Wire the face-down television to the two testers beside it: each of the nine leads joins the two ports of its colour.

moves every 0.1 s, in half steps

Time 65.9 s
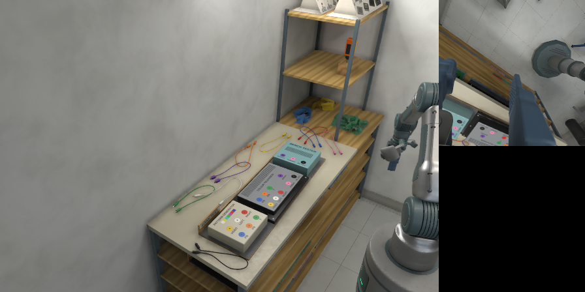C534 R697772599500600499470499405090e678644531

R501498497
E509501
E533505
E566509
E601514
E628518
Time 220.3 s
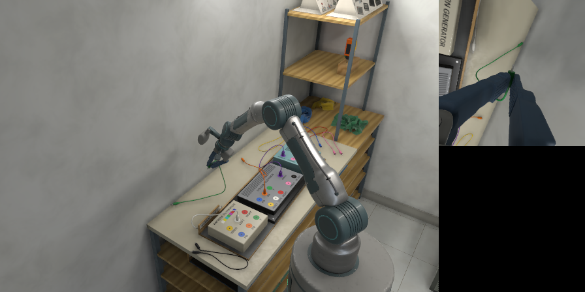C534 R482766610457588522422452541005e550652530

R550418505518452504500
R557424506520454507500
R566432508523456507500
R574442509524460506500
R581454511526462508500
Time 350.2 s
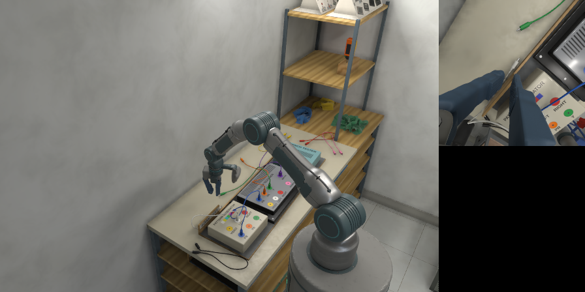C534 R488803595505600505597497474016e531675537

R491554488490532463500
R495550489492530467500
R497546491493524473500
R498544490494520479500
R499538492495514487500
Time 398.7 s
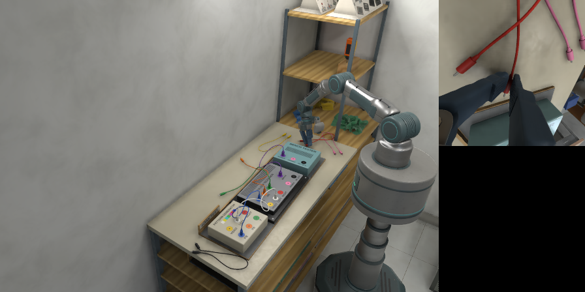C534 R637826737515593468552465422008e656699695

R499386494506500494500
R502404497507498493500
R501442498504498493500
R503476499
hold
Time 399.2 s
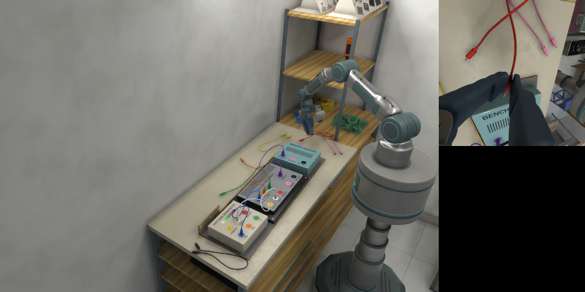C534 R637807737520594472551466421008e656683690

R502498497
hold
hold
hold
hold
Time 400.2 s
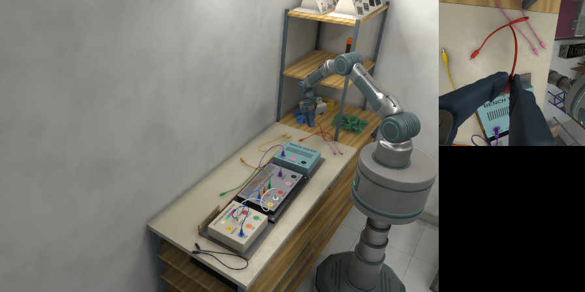C534 R637789738523595479551470419008e657668684

R504348501525498481500
R505346503528498480500
R505346503530498479500
R505346503532498480500
R505346503535500483500
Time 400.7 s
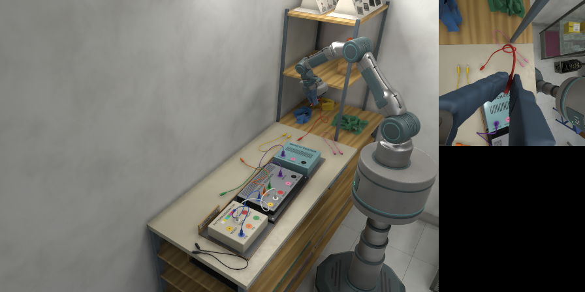C534 R638751739539592504549483414008e659645666

R505346503538502486500
R505346503538504488500
R503346502541504489500
R503346504541504490500
R500346500544506492500
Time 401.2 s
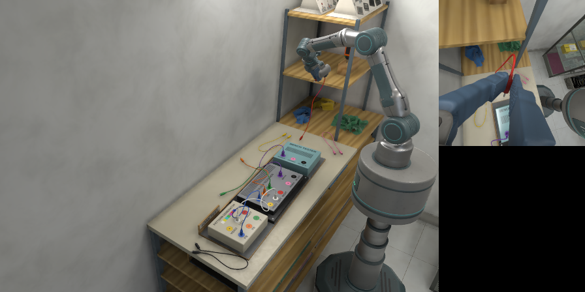C534 R638712740548581533546510412008e664630647

R498348495544506495500
R490358475544502496500
R480374455541496495500
R463414424534488487500
R453462407526484480500
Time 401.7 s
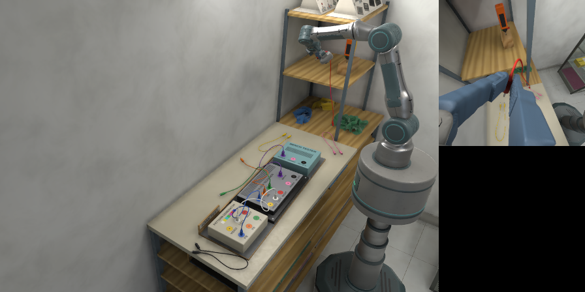C534 R634680732550562560548538421008e670621629

R453524406518482470500
R459572420513482461500
R472610441511484455500
R480630460508484453500
R492640476509484453500
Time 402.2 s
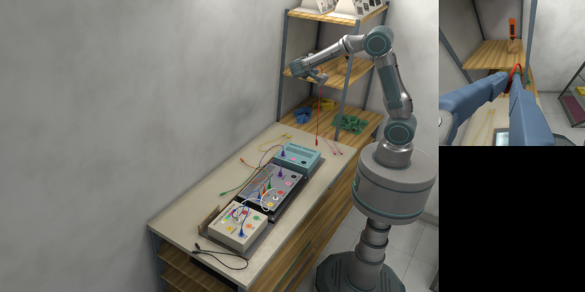C534 R624698715555535576571527435008e659624626

R495642485510484455500
R498642491509482457500
R496642491507480460500
R492642487506474464500
R487640478507470468500
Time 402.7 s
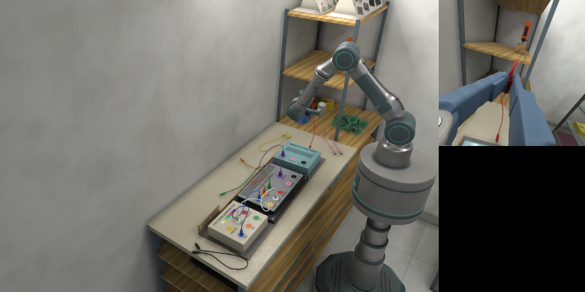C534 R623734712549508587587502451008e632645636

R479636463505464470500
R471630449503458474500
R460618430500452478500
R451604413498448482500
R440586396495442488500
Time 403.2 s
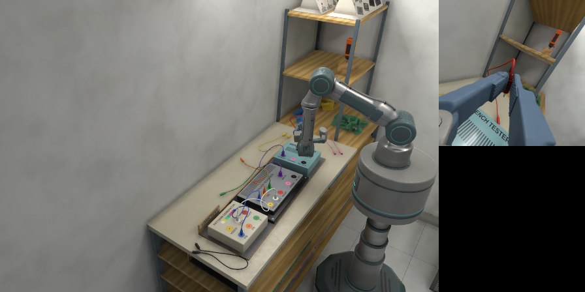C534 R614767698513497599598482487008e610673632

R435568384494438494500
R430550373492438500500
R427534368490438503500
R425522364489438508500
R427516363486440512500
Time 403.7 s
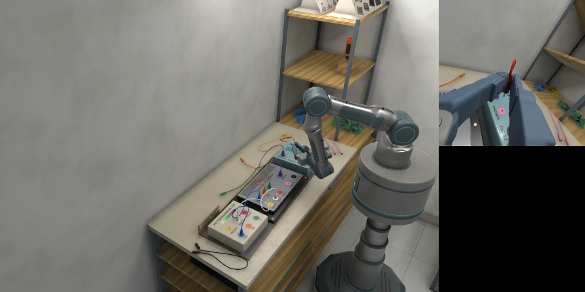C534 R596780666459504591590483541008e601685608

R426516362486446512500
R427520362486452512500
R431530366491458512500
R434542373495464508500
R443562388497472507500
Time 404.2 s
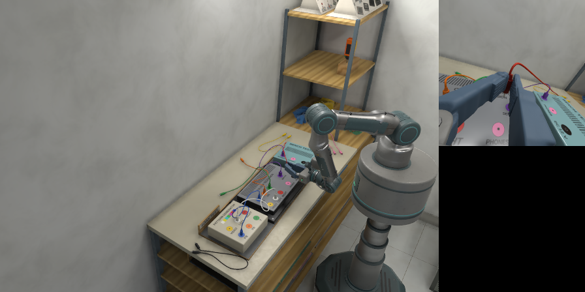C534 R578788631426506567567496574008e601693582

R455578408499478504500
R470576438499484502500
R482560465
R492534485498496500500
hold
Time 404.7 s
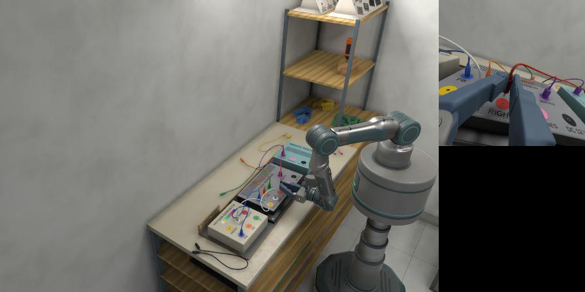C534 R571804616419505558558498581008e601709571

hold
hold
hold
hold
R504498505
hold
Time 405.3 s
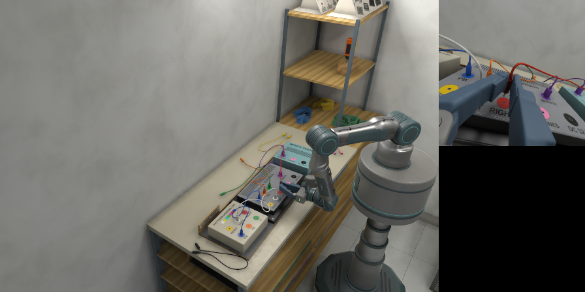C534 R570805616419505558558498581008e601709572

hold
hold
R503506503
R505514502
R505516502
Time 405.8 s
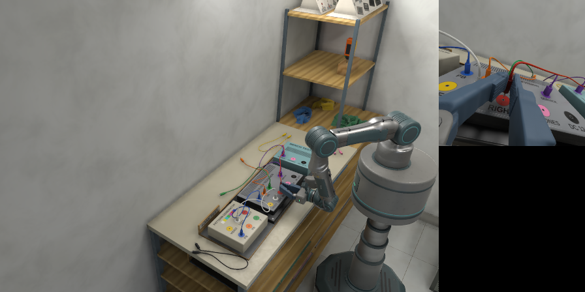C534 R571807617419505558558498581008e601711572

R505514502
R503512501
R503508501
R503504501
hold
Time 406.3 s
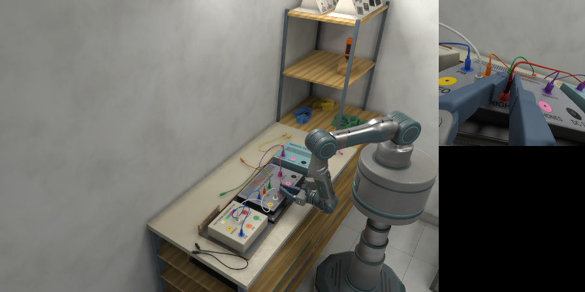C534 R571809617419505558558498581008e601714572

hold
R503506501
R503512501
R503518501
R503518501
R501520502
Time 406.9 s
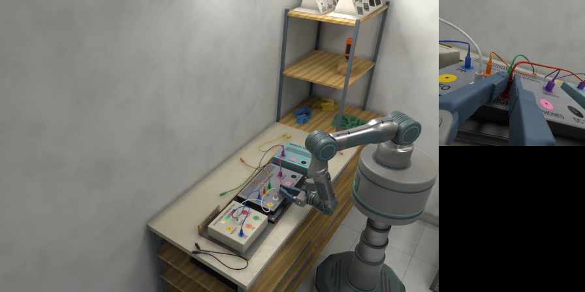C534 R571811617419504558558498581008e601717572

R501520502
R501518502
hold
hold
R501504502
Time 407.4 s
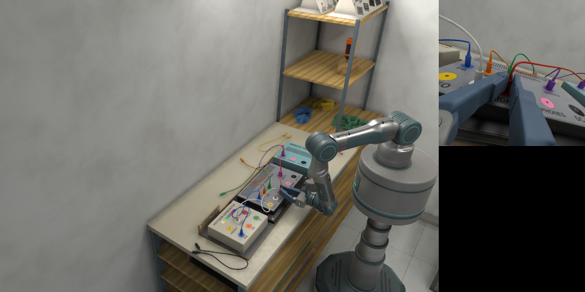C534 R571811617419503558558498581008e601718572

R501492502
R501490502
hold
R503490501
hold
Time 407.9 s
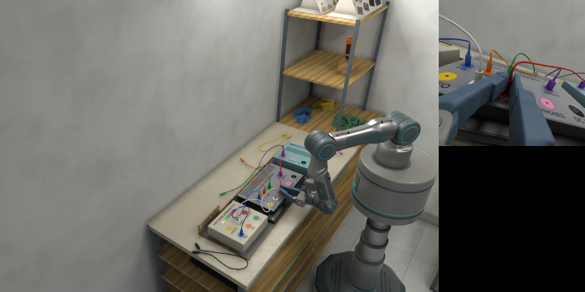C534 R571811617419506558558498582008e601716572

hold
hold
hold
R503504501
R503516501
R503518501
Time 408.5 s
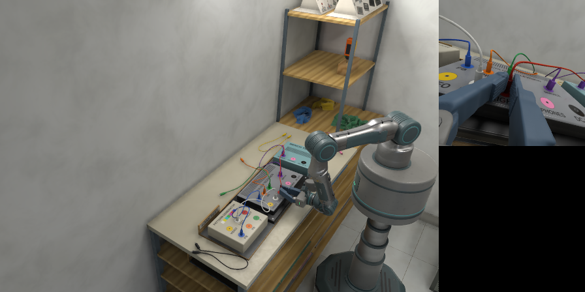C534 R571811617419504558558498581008e601717572

R501514502499500498508
R501508502
R503502501
R513498495
R528490488
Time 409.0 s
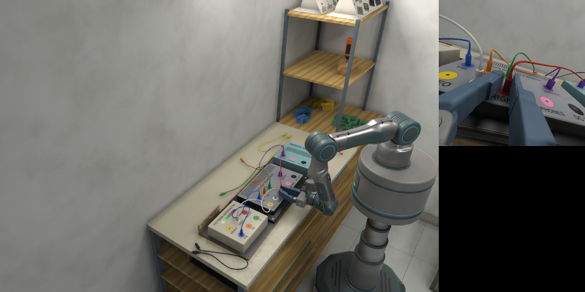C534 R572811616419505558558498581016e601717571

R541478480497502497500
R546468476491506493500
R534464484481516482500
R522464493471526474500
R511464501467530465500
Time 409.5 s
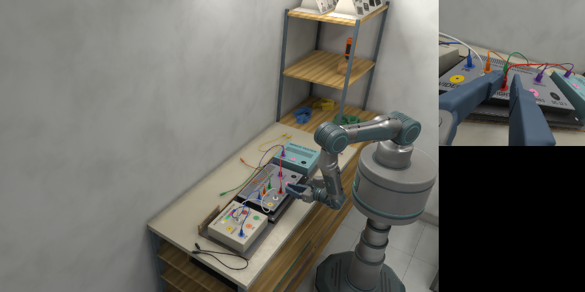C534 R580804612428525565568501574016e607700561

R510466501463530460500
R507468504459528459500
R506466502453526463500
R503466503449522468500
R502466501446518472500
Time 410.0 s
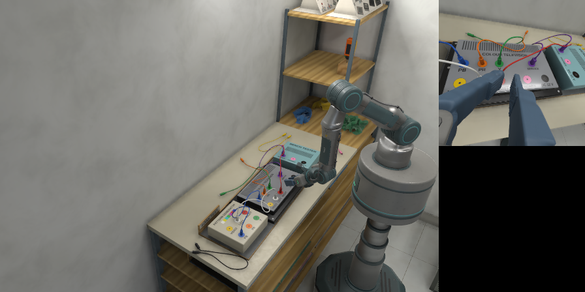C534 R581796613458568560583502556016e617660575

R500466500441514477500
R499462497443508482500
R497452498458492486500
R496442500477474488500
R494432503496458491500
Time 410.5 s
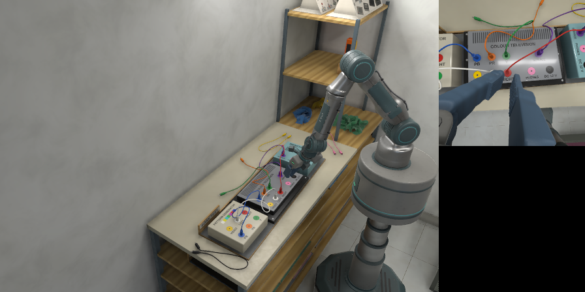C534 R580785612468590530580509560016e632638596

R494430506511448493500
R495438506518452496500
R496452504517462497500
R498472504510478499500
R501488502
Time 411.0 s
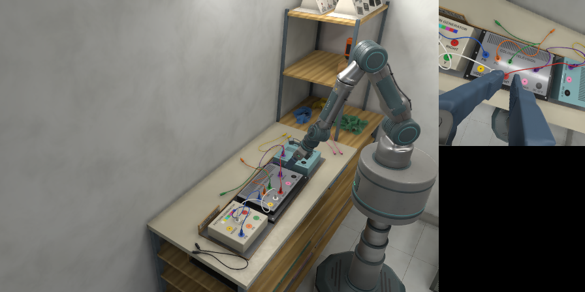C534 R579773613461588527556499583016e644630599

hold
hold
hold
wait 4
R504482509498506504500
R505462518494516509500
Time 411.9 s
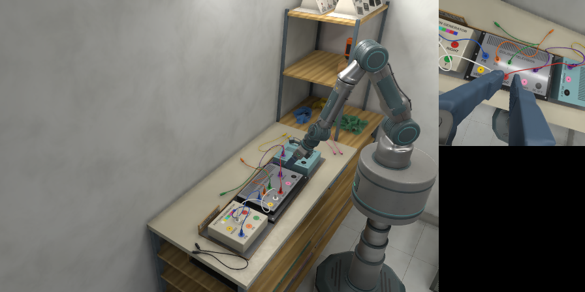C534 R579771614460587528559501581016e645629599

R508444531489532515500
R510438538485544517500
R510438546481552518500
R509444548479556519500
R509450552479558520500
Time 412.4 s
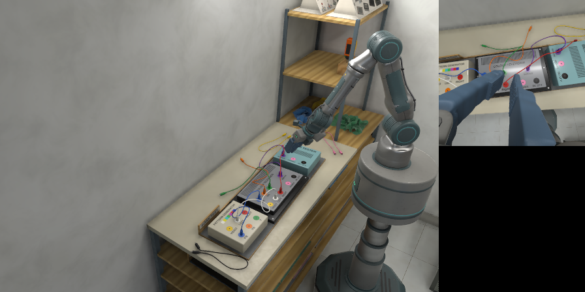C534 R580757624459586531585522548016e658622603

R510454552480558519500
R511458554479558518500
R513462558478558518500
R513468559478558518500
R512472560479558517500
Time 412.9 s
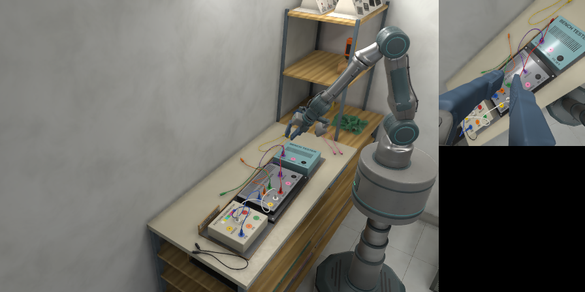C534 R583747638463586535591541495016e667619607

R513474561478558517500
R514478560479558516500
R515482561479558517500
R514484562479558515500
R514486562478558517500
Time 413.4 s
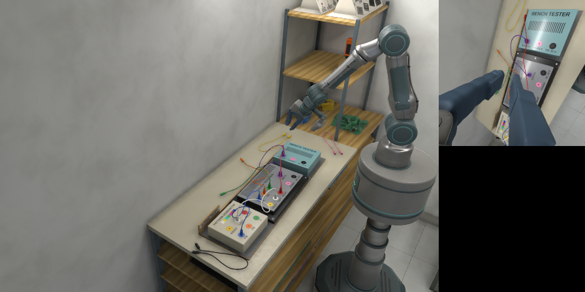C534 R586743654469588535568546443016e670618611

R513488564478558518500
R514492562479558518500
R514494563479556516500
R515496562477556516500
R513496563477558518500
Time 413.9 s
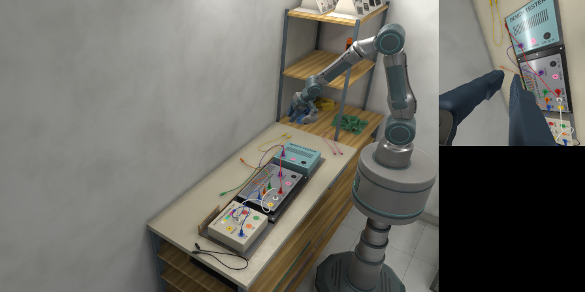C534 R588742670473591532522538410016e669619617

R514500563478558517500
R512502563479558517500
R513506563479556517500
R514508562479556519500
R513512561477556518500
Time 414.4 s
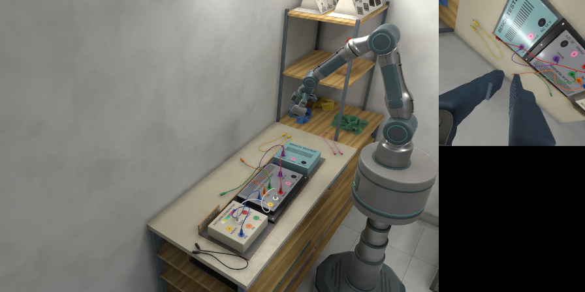C534 R591744686474593527469518407016e667621625

R514514560477558519500
R513518559476558518500
R512522558477556517500
R510528557476556518500
R510532556475556517500
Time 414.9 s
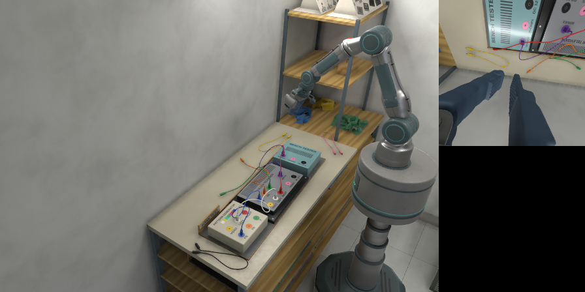C534 R593750702471594520426492433016e663626637

R511536555476556519500
R510540550477556518500
R511544545474556517500
R509548545473554517500
R510556545475554515500
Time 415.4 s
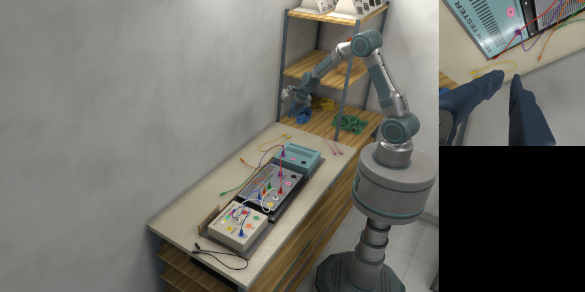C534 R595762715466593513407469481016e660634651

R508564544477550514500
R508578543479540510500
R510590544484530504500
R509584537490518501500
R507566525494508499500
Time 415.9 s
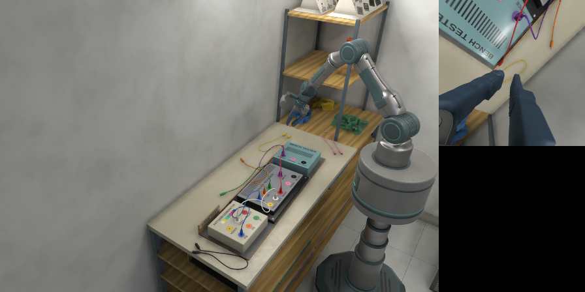C534 R597783727465593509408464513016e655649668

R505534509
R504510501
hold
hold
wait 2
R499496496
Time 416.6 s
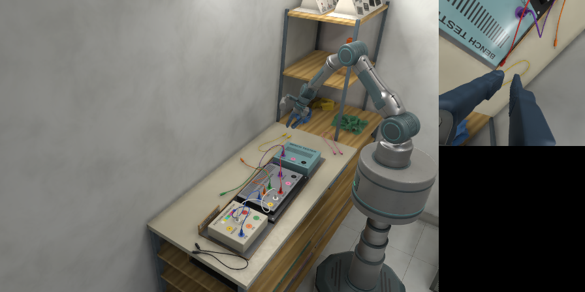C534 R598786728465593508408464514016e654653671

R499496494
hold
hold
hold
R495510481499498494500
R488524463498496488500
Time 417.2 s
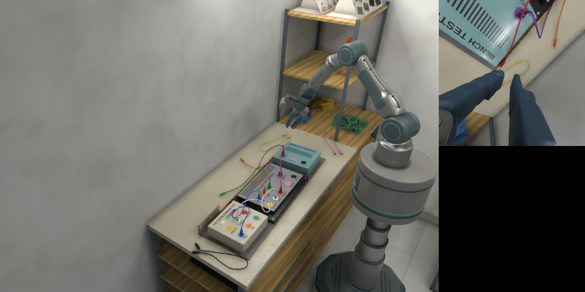C534 R597787726466594508407466513016e654653670

R480538449495494483500
R478546447495494480500
R479554450495494480500
R481558456496494484500
R482562468497496490500
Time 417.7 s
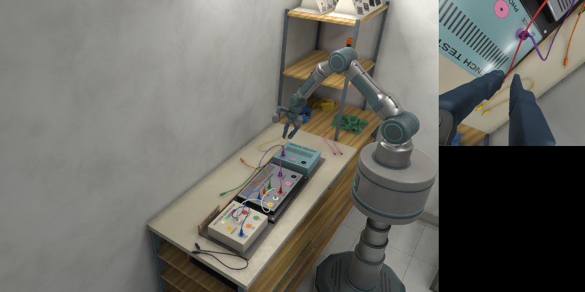C534 R592800714482598503402481509016e642661669

R484562477
R489552489
R493540495
R496528498
R498522496500500500500
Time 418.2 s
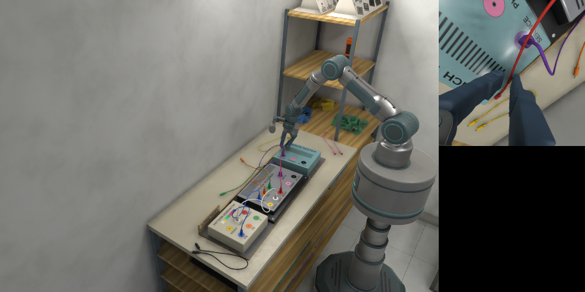C534 R589813712483599502402483509016e637670671

R498510498
R500502498
hold
R502496498500500500484
hold
hold
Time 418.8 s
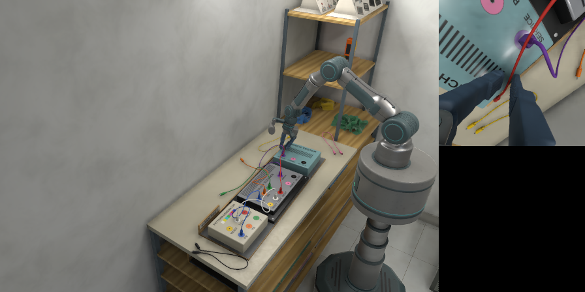C534 R588815712484599502402483509016e636672671

R502498496
hold
hold
hold
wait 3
R502478498
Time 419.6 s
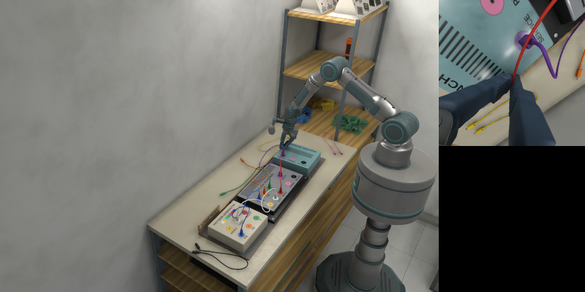C534 R588815712484599502402483509002e636672671

R502458498502504500500
R504436496506510499500
R507426493510516497500
R513420488514520496500
R520426483516520496500
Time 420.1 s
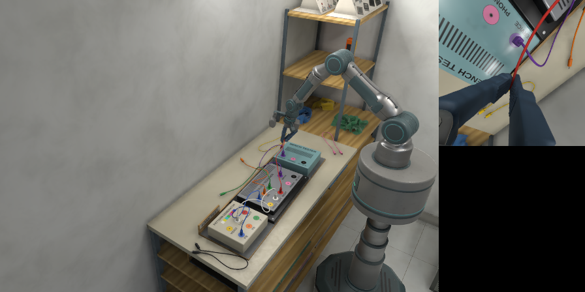C534 R590800711485598509403484517002e639659664

R527440472513520495500
R537458463513520495500
R541476458512520497500
R540490459511518496500
R538498462509516497500
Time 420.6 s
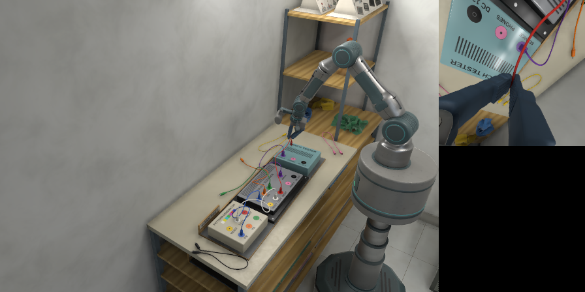C534 R598791702491597523407484532002e642647654

R535502463507514497500
R535502464507512497500
R537502464506512498500
R534504464504508498500
R529504468
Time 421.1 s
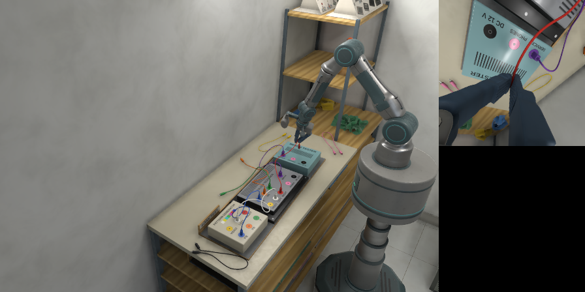C534 R607792694496596529410484540002e642644649

R519504479502502499500
hold
hold
hold
hold
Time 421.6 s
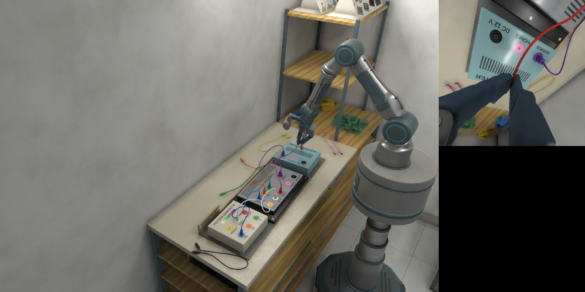C534 R609793692496595529410484541002e642644649

hold
hold
R510498511
R518502522
R526510529
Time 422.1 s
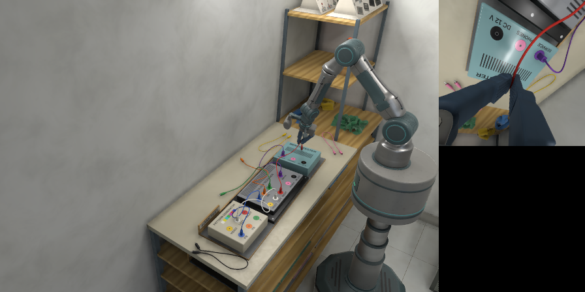C534 R611793694496596529410484541002e643644650

R524520526
R513530509498500501500
R500538487496500502500
R487538471492500506500
R483536462487498509500
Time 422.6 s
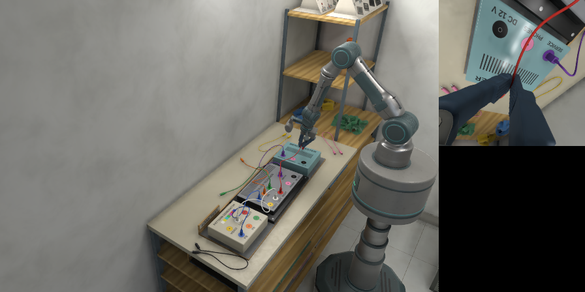C534 R612801695495596526410484541002e641649656

R482532460482498509500
R485532461484500508500
R489526470487500506500
R494520479491500505500
R497510486494500505500
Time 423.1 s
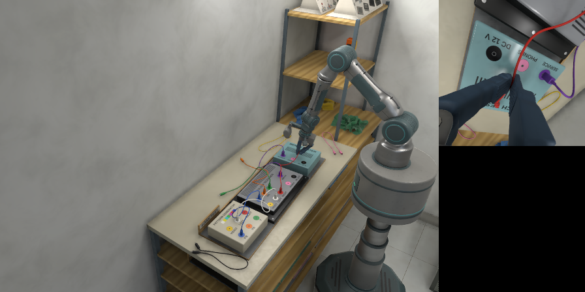C534 R608809688489598515411483543002e638654658

R499506489
R503504492
R501504493498500501500
R501504493
hold
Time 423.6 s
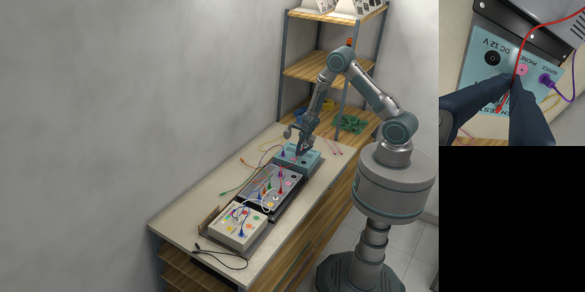C534 R608810686487598513412483543002e638655659

R502502495
R502502495498500501500
R502502495
hold
R502500495
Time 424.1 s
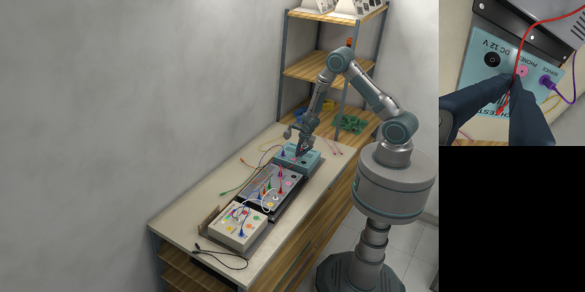C534 R608811686486598512412482543002e637656659

R502502495497500499500
R502504495
R502504495496500500500
R501504493e500510504
R499504494496500502500
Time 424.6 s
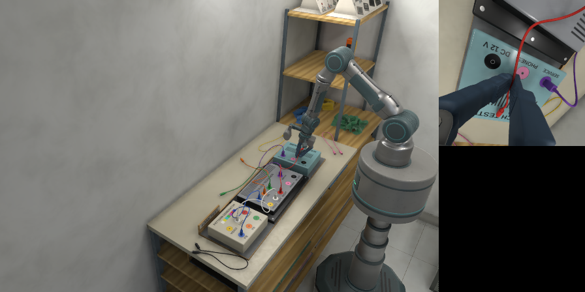C534 R607812686486598510412483544002e636657661

hold
hold
hold
hold
hold
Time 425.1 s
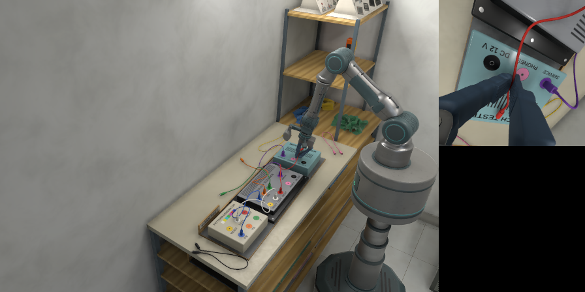C534 R607812685486598509412483544002e637657661

hold
R503504492498500501500
R500508491498500501513
R501506493
hold
